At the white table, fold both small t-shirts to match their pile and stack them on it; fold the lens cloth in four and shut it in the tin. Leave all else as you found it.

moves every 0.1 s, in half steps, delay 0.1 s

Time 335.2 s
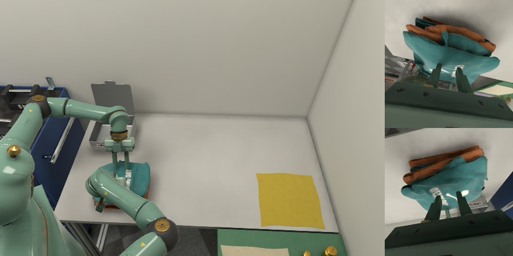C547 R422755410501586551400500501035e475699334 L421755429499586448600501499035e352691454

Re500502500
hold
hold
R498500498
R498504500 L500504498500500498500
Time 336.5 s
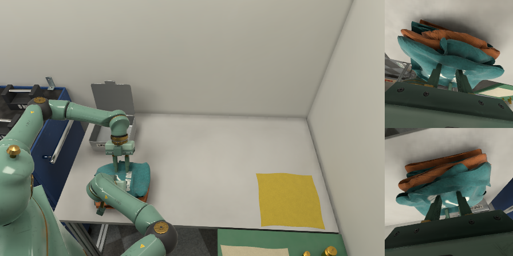C547 R421760410501586552400500501035e474703333 L422760429499586448600500499035e352694454

R500510500 L498510498
R500510500 L500510498
R500510500 L500512500
R500510500 L500512500
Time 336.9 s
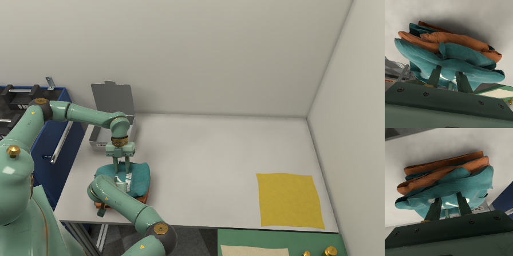C547 R421763410501586552400500501035e474704333 L422763429499586448600500499035e353695454

R498510500 L500510500
R498512498 L500510500
R500512498 L498512500
R502512500 L498512498
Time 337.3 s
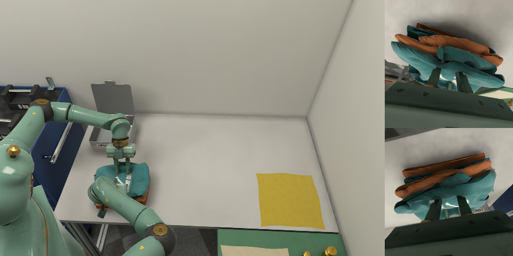C547 R421765410501585552400500501035e473706333 L422765429499586448600500499035e353695454

R500508500 L500512498
R500504500 L500508500
R500498500 L500496500
hold
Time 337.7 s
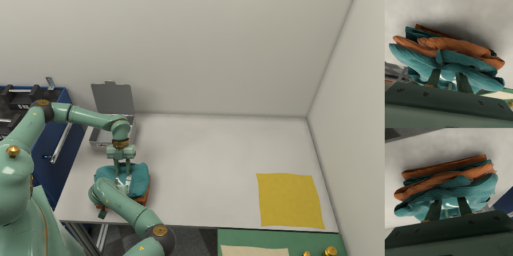C547 R421766410501585552400500501035e473706333 L422765429499586448600500499035e353696454

hold
hold
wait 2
R500492500 L498494500
R500482498 L498484500
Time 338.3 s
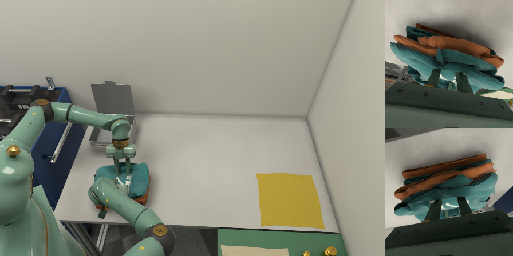C547 R421765410501585552400500501035e473706333 L422765429499586448600500499035e353695454

R500468496498498502500 L500470502
R500458494 L500460504502500498500
R503452490496500500500 L499454510504500498500
R501452484492500500500 L497454516506500500500
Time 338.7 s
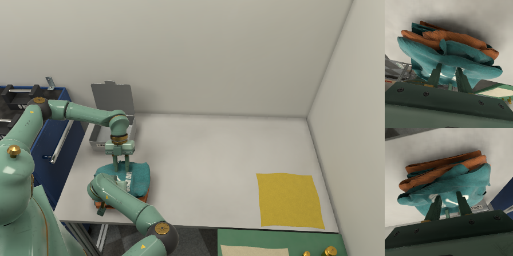C547 R421757409500586550400500500035e475700333 L421757430500586450600499499035e351692454

R500462474486500501500 L498464526514500501500
R500474464478500501500 L500474534522500499500
R500484462474500498500 L502482538526500500500
R498490462474500498500 L502488540526500500500
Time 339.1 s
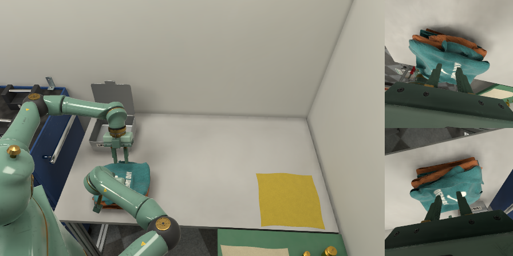C547 R421751402500593538400500500035e476693334 L421751437500593463600499499035e350688454

R500494460472500500500 L500494542526500500500
R501498456472500500500 L499498544526500500500
R501510456476500501500 L501510544524500499500
R498520460480500501500 L502520540520500499500
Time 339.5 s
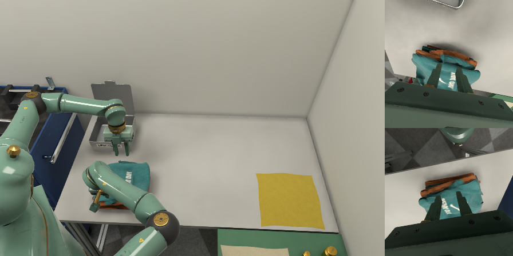C547 R421751393500598520400499501035e476690335 L421751446501598480600499499035e349687455

R500522470486500499500 L500522530514500501500
R499518482492500500500 L499516518508500500500
L500510508504500500500
R500502496498500500500
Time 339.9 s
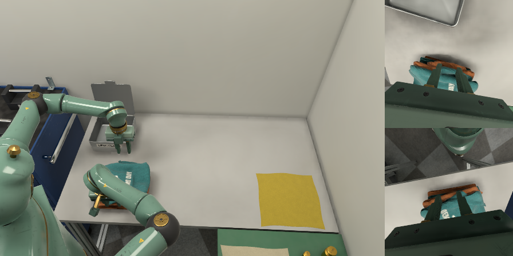C547 R421755389499599513400499501035e476691335 L422755451500599487600499499035e350687455

hold
hold
R498502500 L498500500502500500500
R498504500 L498504500
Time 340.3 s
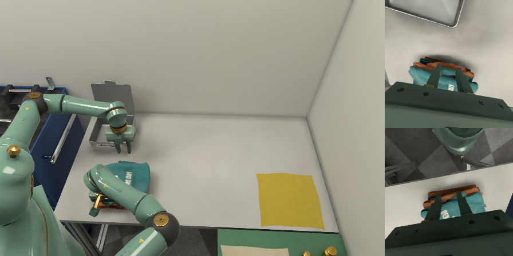C547 R421755389500599512400499501035e476691335 L421755451500599488600500499035e350687455

R498508498498500500500 L500508500
R498510498 L500510500502500500500
R500514498498500500500 L500512502
R500516498 L500514502502500500500
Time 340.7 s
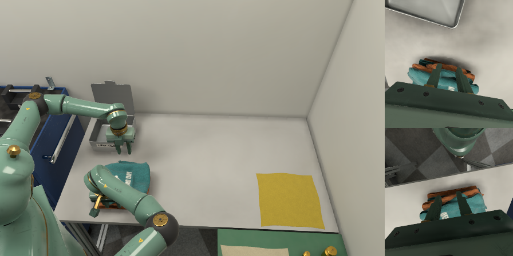C547 R421758388500599511400500501035e475692335 L421758452500599489600500499035e351688455

R498518500498500500500 L500518502504500500500
R498520500 L500518500
R498520498498500500500 L500520500502500500500
R500520498 L500520500
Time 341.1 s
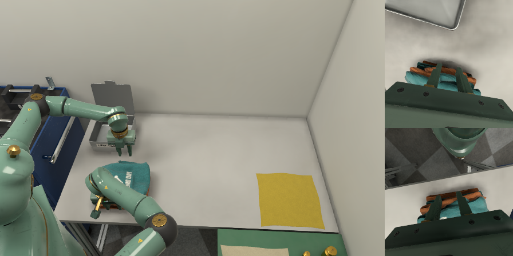C547 R421762388500600509400500501035e474695335 L422762452500600491600500499035e351690454

R500520500 L500520500
R500522500 L498520500502500500500
R498522500 L498520500
R498520500 L500520498
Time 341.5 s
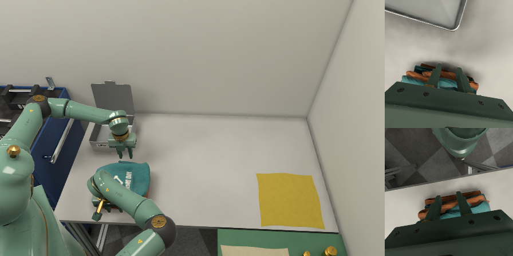C547 R421767388500600509400500501035e473698335 L422767452500600492600500499035e352691454

R500520500 L500520498
R500520500 L500520498
R500520502 L498520496
R500518504 L498520494
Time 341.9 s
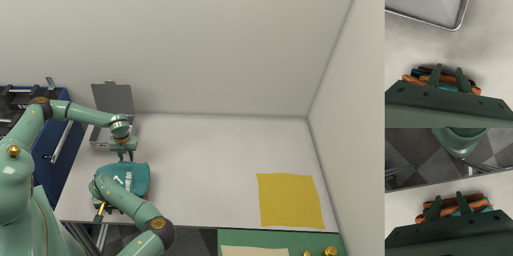C547 R421771389500600509400500501035e473701335 L422771452500600492600500499035e353693454

R500514506 L499516488
R500510508 L499510484
R500506508 L499504480
R499504510 L499502478
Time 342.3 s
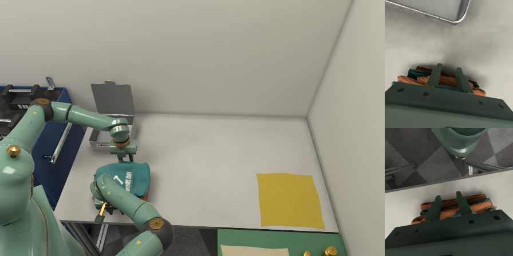C547 R421774390500600509400500501035e471702336 L421774449500600492600500499035e353695454

R499502510 L499502478
R500500508 L499500478
R500498508 L499500480
R500498508 L501500480
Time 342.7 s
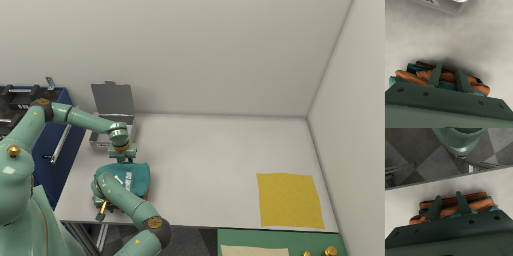C547 R421774392500600509400500501035e470702337 L421774444500600492600500499035e354695454

R500500508 L501500484
R500500506 L499498486
L499498486
R500500504 L499500486
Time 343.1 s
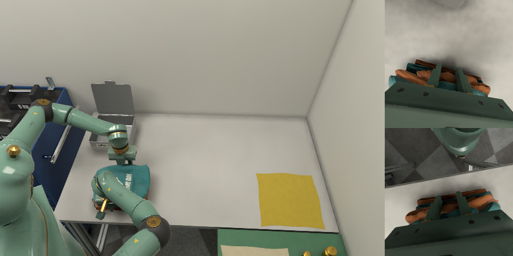C547 R421774393500600508400499500035e469702337 L421774442500600493600500499035e354695454

hold
hold
R502502504
hold
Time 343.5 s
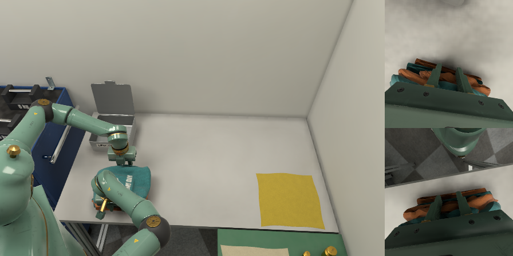C547 R421774393499600508400499500035e469702337 L422774442500600493600500500035e354695454

hold
hold
hold
hold
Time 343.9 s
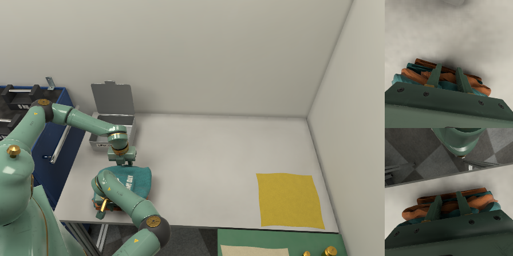C547 R421774394500600508400500500035e469702338 L422774442500600493600500500035e354695454

hold
hold
hold
hold
hold
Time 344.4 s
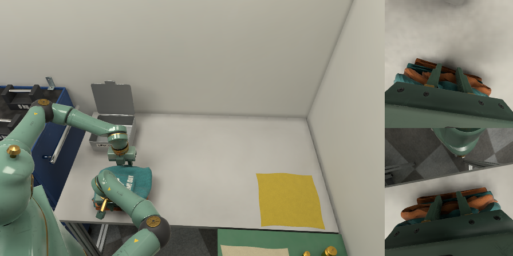C547 R421774394500600509400500500035e469702338 L421774441500600493600500500035e354696454

hold
hold
hold
hold
L500498496
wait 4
R500500494500502498500 L498498502498502500500
R501500488 L498498508496502500500
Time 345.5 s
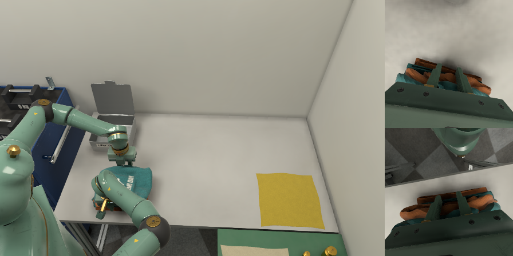C547 R421774394500600509400500501035e469702338 L422774441500600492600500499035e354695454

R501498480 L499494516
R501492476 L501490522498500498500
R502482474 L503480522
R501470476 L503470522
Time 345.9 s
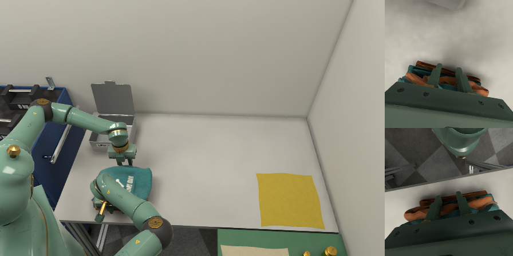C547 R421773390501600509400500501035e472701336 L421773445500600490600499499035e353694454

R503462482500502500500 L503462518500500502500
R507458490 L505458514
R512456495502500500500 L511456513498500500500
R514454495 L515454511
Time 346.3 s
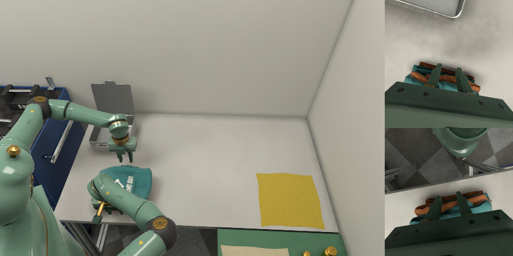C547 R422765387501600510400500502035e476695334 L423765449500599490600500499035e353691454

R516456495502500500500 L518456507498500500500
R518458497 L520458505496500502500
R520458497502500500500 L522458505
R524458497504500500500 L526458506498500500500
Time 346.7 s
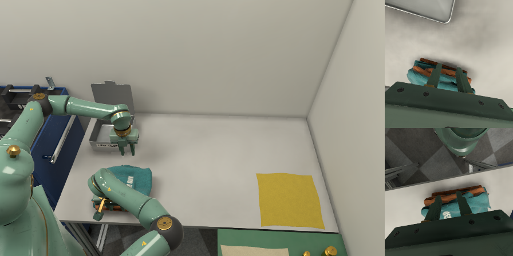C547 R426755386500599512400500502035e480689331 L427755450500599487600500499035e356688455

R526462498e519482481 L528462504496500500500
R528464498502500498500e517484483 L530462502
R532466500502500498500 L532466502498500500500
R534468500502500500500 L534468502498500500500
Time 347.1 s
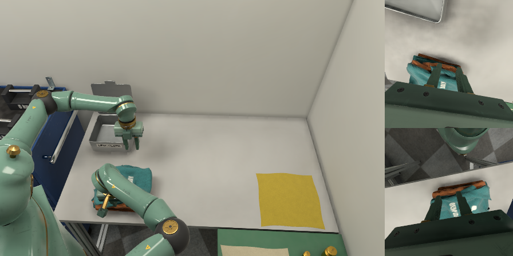C547 R432747385501599514400501502035e484685327 L433747451500599485600500498035e362685455

R534472500502500500500 L536472502498500500500
R532476502 L534476500498500500500
R528480502502500500500 L528480500
R524484501 L522484499
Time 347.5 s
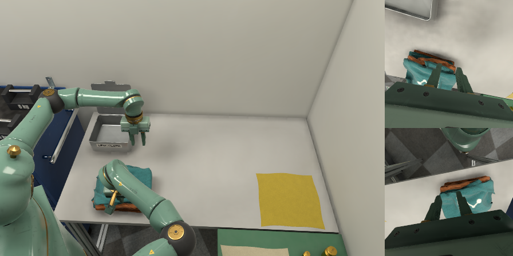C547 R440741386501599516400501502035e488682323 L440741452500599483600500498035e369683454

R518488501 L516488499
R512490501 L512492501
R506494500 L506496500498500500500
hold
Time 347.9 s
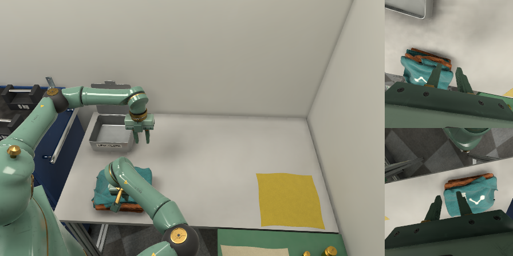C547 R443739386501599516400500502035e489680321 L444739452500599483600500498035e372682453

hold
hold
R504502500502500500500 L504500492
R510504503504500500495 L511502487498500500496
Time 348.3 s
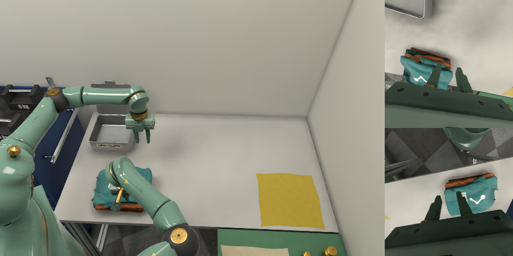C547 R444739386501599516400501502035e489680321 L444739451500598483600500499035e372682453

R516506507504500502500 L517506481496500502500
R521510509506500502494 L522508475496500502494
R527514512508500502500 L528512468496500504500
R531516514508500502495 L532514464494500504495
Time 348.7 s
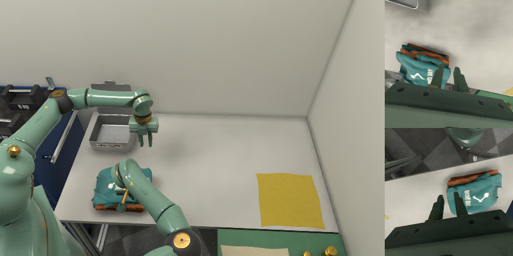C547 R449741388499598521400499502024e491683318 L449741446498598479600502499025e378683452

R533518514508500504500 L534518462492498504500
R533520516510500503495 L532520462492498502495
R531524516510500503500 L528522464492500502500
R527526518510500503496 L526524463490500501496
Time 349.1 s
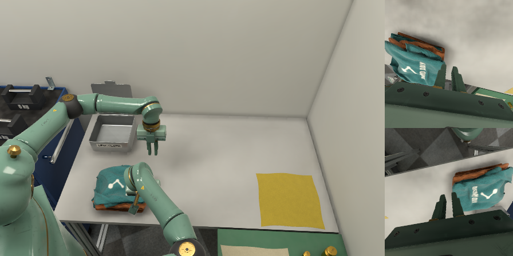C547 R456746392497596527400496502014e493688314 L456745438496596474600504499015e386687449

R523530519512500503500 L524530463490500501500
R519534521512500503500 L520534467490500501500
R515540523512500503500 L514538471490498503500
R511542525512500501497 L510542475490498501497
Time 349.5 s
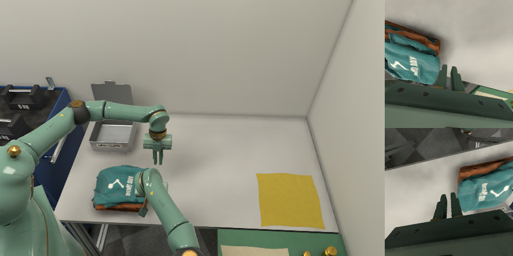C547 R460754397495594534400494501010e493695312 L461753431494594466600506499011e392692446

R509544523512500501500 L507544478490500501500
R505546520512500501500 L505546480490500501500
R505546516512502501500 L505548482490498499500
R501544514510502501500 L501546482490498499500
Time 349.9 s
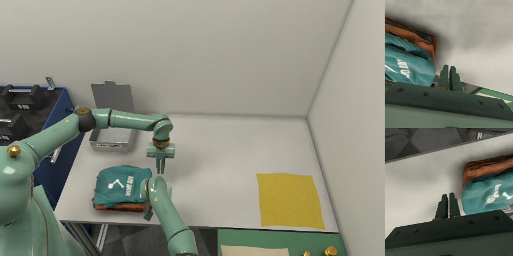C547 R462764401494591542400493501005e491704311 L463763427494591459600507499005e395699443

R491538510508500500500 L489538487
R482528505506500500504 L480528495496500500500
R478516503504500500504 L478518499
R480508501 L482510499
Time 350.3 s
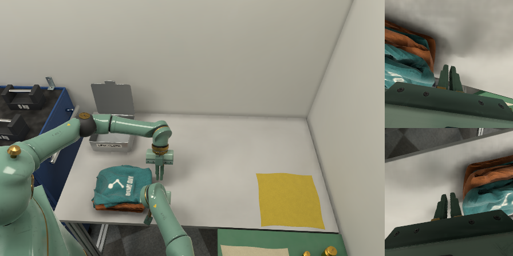C547 R459771403494589546400493501009e489709311 L459770425494589455600507499005e393703443

R480504499 L482504499
R480500499 L480500499
R480500501 L478498499
R480500501500500500503 L478498499
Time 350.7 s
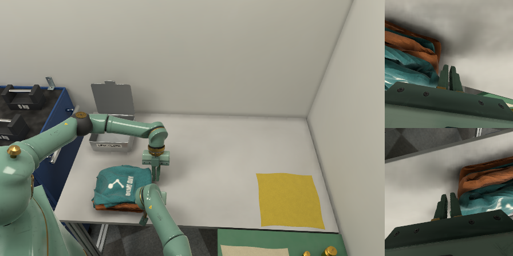C547 R455771403494589546400493501009e488710312 L455770425494589455600507499005e389703445

R480498499500500500503 L480498499
R480498499500500500495 L482498501
R482500499 L484498501
R486500499 L486498499
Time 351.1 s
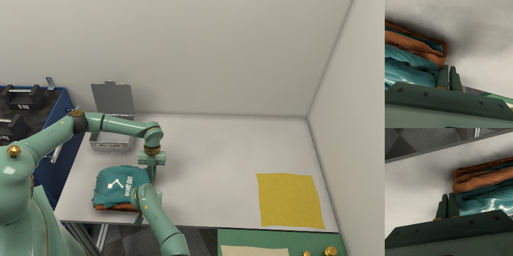C547 R451771403494589546400493501003e487711314 L451770425494589455600507499005e385703447

R490498499 L490498499
R492498500 L492500500
hold
hold
